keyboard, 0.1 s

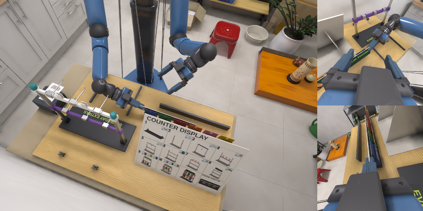R -47 800 429, 86 46 -21, -33 19 -92, 2. L 65 651 473, -76 56 -33, -40 1 92, 94. Base. Camera 1763, 5 88 48, 100 -5 0

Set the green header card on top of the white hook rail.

R> a11 r17 w2 k1
